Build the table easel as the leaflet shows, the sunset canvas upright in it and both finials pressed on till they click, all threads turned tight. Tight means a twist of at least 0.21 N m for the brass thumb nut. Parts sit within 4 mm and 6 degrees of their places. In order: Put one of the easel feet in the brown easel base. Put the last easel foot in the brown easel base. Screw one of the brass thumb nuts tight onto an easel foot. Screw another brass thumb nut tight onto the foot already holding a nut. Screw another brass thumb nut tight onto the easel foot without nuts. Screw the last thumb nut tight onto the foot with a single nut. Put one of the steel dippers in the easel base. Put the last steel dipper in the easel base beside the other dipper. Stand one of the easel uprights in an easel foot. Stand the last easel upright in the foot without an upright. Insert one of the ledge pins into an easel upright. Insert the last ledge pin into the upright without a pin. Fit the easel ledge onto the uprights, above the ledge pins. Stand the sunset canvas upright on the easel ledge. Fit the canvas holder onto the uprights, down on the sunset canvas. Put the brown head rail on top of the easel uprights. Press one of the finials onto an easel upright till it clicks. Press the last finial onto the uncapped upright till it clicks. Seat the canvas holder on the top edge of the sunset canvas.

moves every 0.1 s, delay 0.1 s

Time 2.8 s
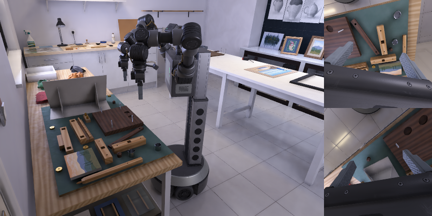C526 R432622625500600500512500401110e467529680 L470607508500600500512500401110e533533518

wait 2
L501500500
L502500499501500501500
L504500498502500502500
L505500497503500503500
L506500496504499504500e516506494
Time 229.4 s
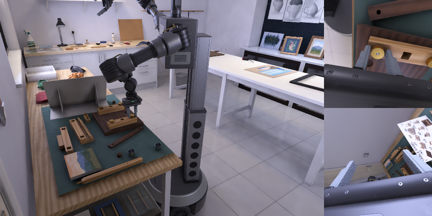C526 R384505651447550431493578562110e466495736 L451664555500600500424500435035e438573500

L500500500501461500500
hold
hold
L500500499500503500500
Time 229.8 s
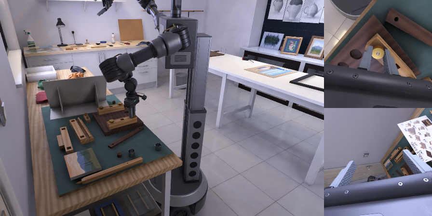C526 R384505651447550431493578562110e466495736 L451664555499600500459500409025e437571500

L500500499500522500500
L500500499500543500500e496492504
L500500499499557500500
L500500500499560500500
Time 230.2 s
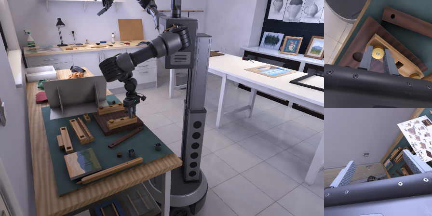C526 R384505651447550431493578562110e466495736 L451664555500600501430500428025e436569501

L500500500499560500500
L500500500499560500500e495493506
L500500500500561501500
L500500500500560501500e495490507
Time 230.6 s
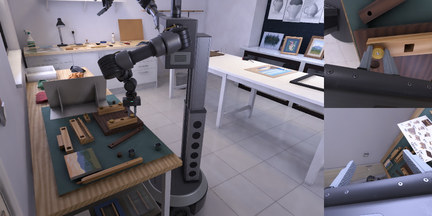C526 R384505650447550431493578562110e466495736 L451664555500600501401500489025e435567502

L500500500500560501500
L500500500500560501500
L500500500500560501500
L501500500500561501500e495491507
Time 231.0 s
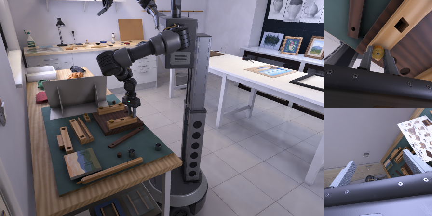C526 R384505651447550431493578562110e466495736 L451664555501600500428500570025e433563505

L501500500500561501500
L501500500500561501500e498497503
L501499499500560501500e501502498
L501499499500560501500
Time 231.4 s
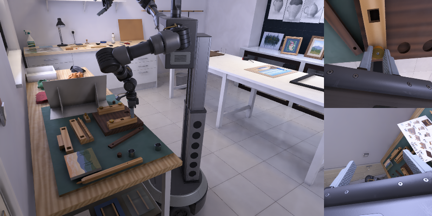C526 R384505651447550431493578562110e466495736 L451664555501600500489500599025e432561507

L501499499500560501500
L501499499500561501500e501502497
L501499499500561501500
L501499499500560500500
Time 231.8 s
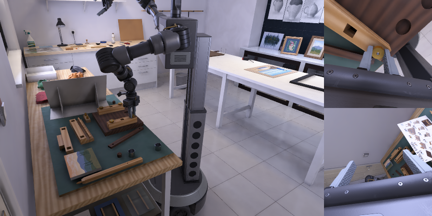C526 R384505651447550431493578562110e466495736 L451664555500600500563500578025e432562507

L501499499500561500500
L500499499500561500500e501501497
L500499499500560500500
L500499499500560501500
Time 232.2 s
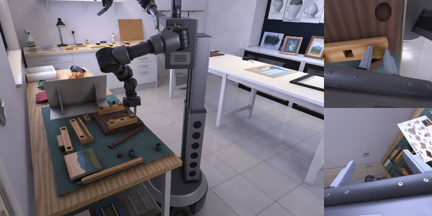C526 R384505651447550431493578562110e466495736 L451664555500600500600500500025e432562506

L500499499500560501500
L500499499500561501500e501501498
L500499499500560501500
L500499499500557501500
